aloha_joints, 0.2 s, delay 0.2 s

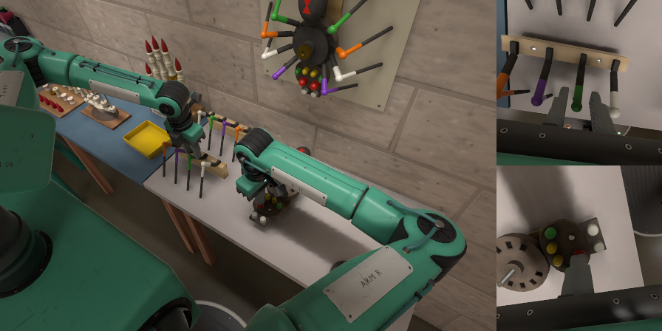R joints 77 26 -88 112 -103 91 7, 478 -36 93, 0 0 -100, -98 19 0, 0. L joints 102 50 -112 120 88 -74 -112, 501 221 125, 4 0 -100, -1 -100 0, 30. Torso joints 582. Base. Camera 103 -323 801, 50 41 -76, 56 -82 -8
[1.777, 0.871, -1.957, 2.089, 1.532, -1.296, -1.949, 0.27, 1.338, 0.446, -1.528, 1.956, -1.792, 1.597, 0.122, 0.00, 0.582, 0.000, 0.000, 0.000]

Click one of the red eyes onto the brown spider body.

[1.776, 0.870, -1.957, 2.086, 1.534, -1.295, -1.952, 0.27, 1.321, 0.443, -1.541, 1.942, -1.813, 1.581, 0.113, 0.00, 0.582, 0.000, 0.000, 0.000]
